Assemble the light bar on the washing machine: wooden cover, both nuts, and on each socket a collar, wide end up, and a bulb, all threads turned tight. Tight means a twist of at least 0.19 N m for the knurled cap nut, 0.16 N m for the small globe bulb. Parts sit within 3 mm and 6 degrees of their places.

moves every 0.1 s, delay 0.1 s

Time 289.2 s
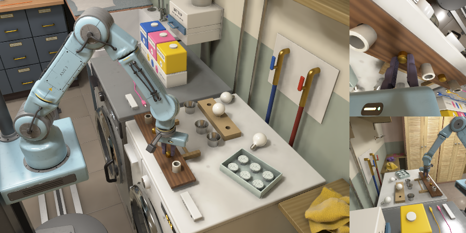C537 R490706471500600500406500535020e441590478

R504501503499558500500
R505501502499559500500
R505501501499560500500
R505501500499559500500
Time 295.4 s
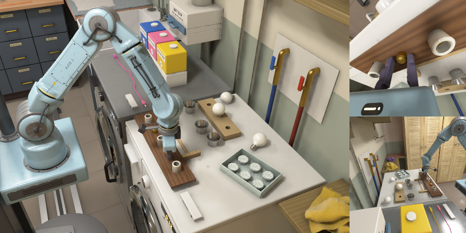C537 R492706474500600500480500598030e442594494

R495499495501443500500
R496500495501451500500
R497500497500466500500e498497488
R499500498500481500482
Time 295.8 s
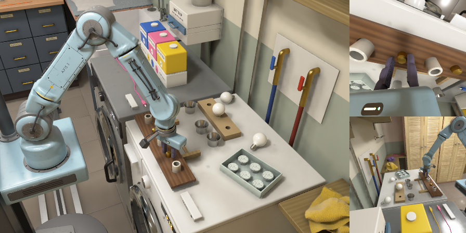C537 R489706472500600500415500553030e441591482

R502500499500492500500
R503500498
hold
hold
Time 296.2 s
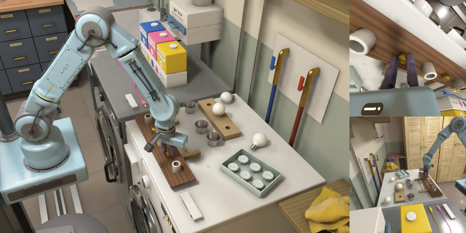C537 R490706471500600500407500537021e441591481

hold
hold
R501499500500508500500
R501499501500519500500
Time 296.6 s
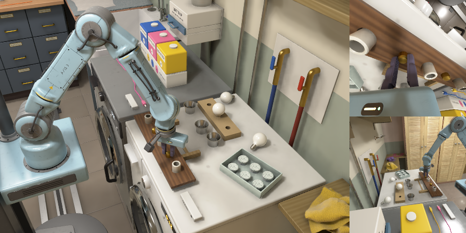C537 R490706471500600500407500537020e441591481

R502500502500535500500
R503501503499548500500
R504501502499553500500
R505501501499555500500
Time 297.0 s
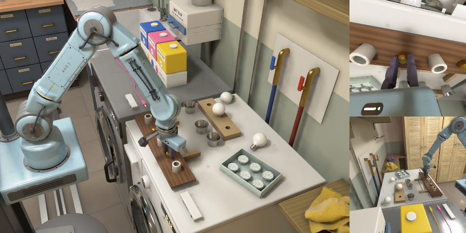C537 R490706472500600500435500576020e442592486

R505501500499556500500e505510528
R505501499499556500500e505512530
R505502499499556499500
R505502498499556500500
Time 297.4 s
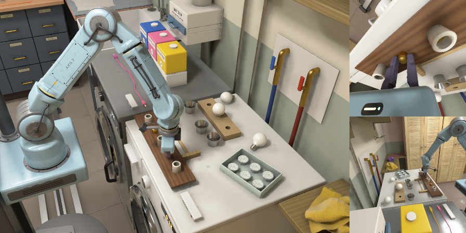C537 R492706473500600501512499599020e443596497

R504503497499556500500
R503504496499555500500
R502505495499556500500
R501505495499556500500
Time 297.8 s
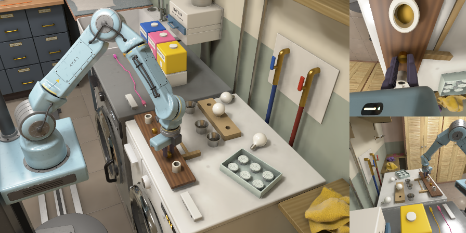C537 R494706472500600500582500557020e445602508

R500505495499556500500e508524526
R499505495499555500500e508526525
R498506495499555500500e508526523
R497506495500553499500e507526521
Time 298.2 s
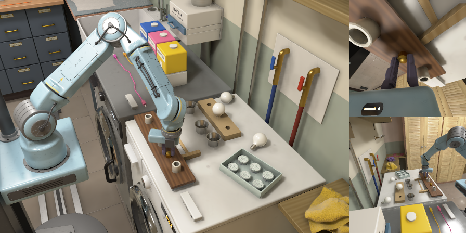C537 R495706470500600500598500478020e448610519

R497506496500541499500
R498506498499526500500
R498506499499513501500
hold
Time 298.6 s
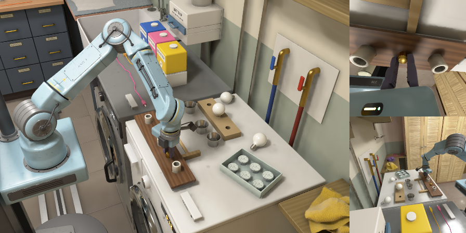C537 R494706469500600500568500426020e449618525

R499505500500501500500
hold
R499505499500504500500
R497506498500524500500
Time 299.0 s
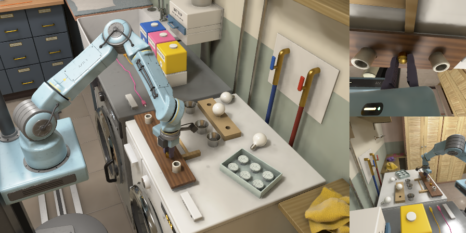C537 R494706469500600500565500424020e449619526

R496507498499546500500
R495508498499556501500
R495507499499555500500
R496506500499535500500
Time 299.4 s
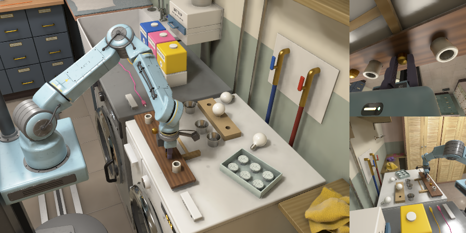C537 R493707468500600500515500401021e451627531

R498505500499513500500
hold
hold
R499503499500501501510
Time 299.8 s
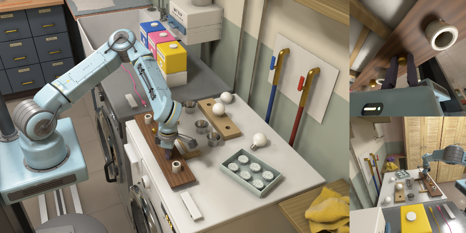C537 R492708468501600500484500401020e451631534

R499501499500500501509
hold
hold
hold
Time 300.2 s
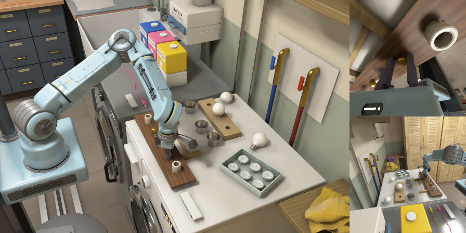C537 R492708468500600500484500401029e451631533

hold
R499499498
R499498497
R499494498
R500490499500500500540
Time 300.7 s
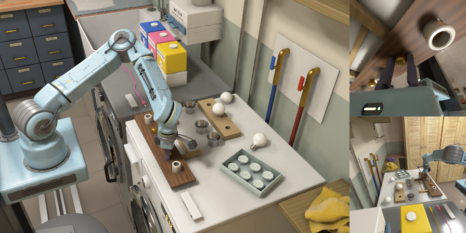C537 R492707467500600500484500401029e451631533

R502484500500499499500
R506480502502497498500
R518487506506489495500
R533497510510479491500e507486479
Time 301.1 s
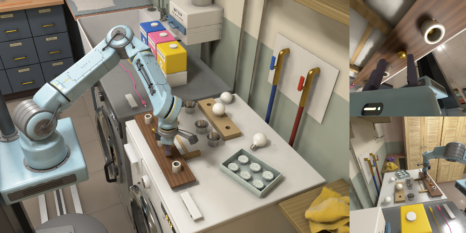C537 R493701467501600501486501401054e450626532

R548505516512470485500
R556506521513465480500
R561504524513462476500
R560502525511463473500e518500464
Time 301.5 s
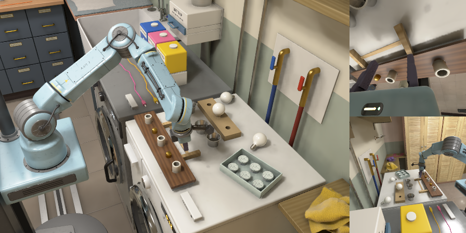C537 R511701474517596521528516405069e454620520

R556500524509467472500e517505470
R547499522507473474500e516508474
R533498515504481480500
R517499508502490489500
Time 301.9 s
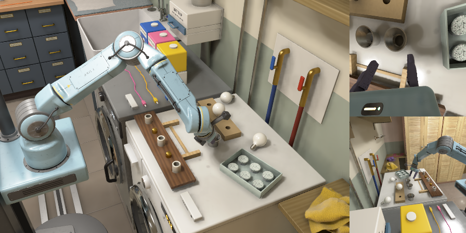C537 R534701484535581546573507432069e461622507

R507500504501496495500
hold
hold
hold
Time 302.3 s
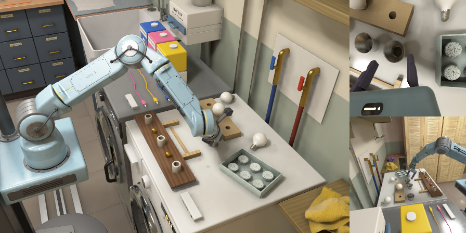C537 R539701486539577551580500439069e463623504

R500501501
R501504503
R503509507
R506513510
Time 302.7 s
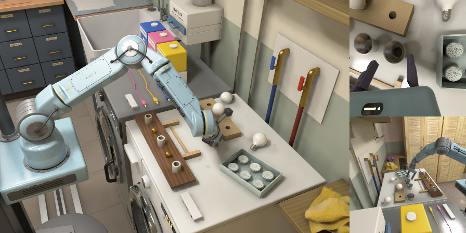C537 R539702487539577551579500439069e463623505

R506515512
R506514511
R504510508
R502505504500500500485
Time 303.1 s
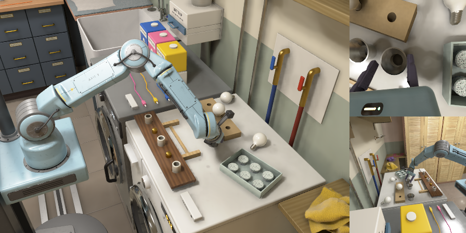C537 R542708492539577551580500439069e465628507

R501502502
hold
R500500500
R500499500500500500495
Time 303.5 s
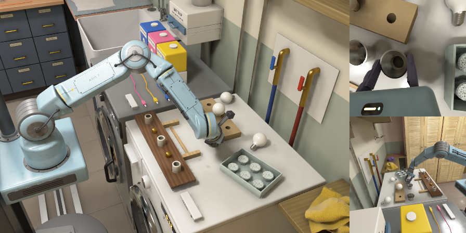C537 R542709493539577551580500439057e465629508

R500496500
R499492499
R498486498500501500500
R496483495500503501500
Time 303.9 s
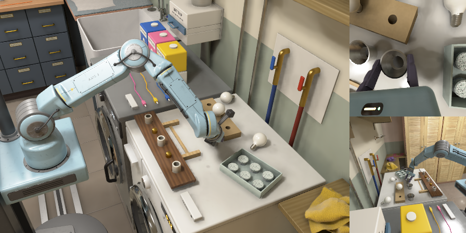C537 R542706493539577551579500439057e465628508

R488484486499509502500
R478488474498517503500e486484511
R468489463497524503500e483482515
R461489456497529503500e481481516
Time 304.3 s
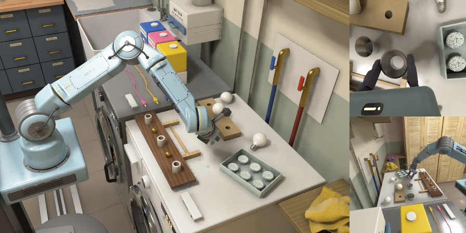C537 R535700485545579542567501426057e460622510

R457487453497532502500
R456487453498533501500
R457487454499532499500
R457487455499531497500e487492511
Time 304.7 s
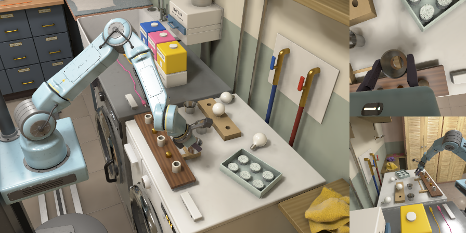C537 R517695464557581515526500403057e452614515

R461488460499529496500e490497511
R466490467500525496500e493498509
R477493477500517497500
R489497488500508498500
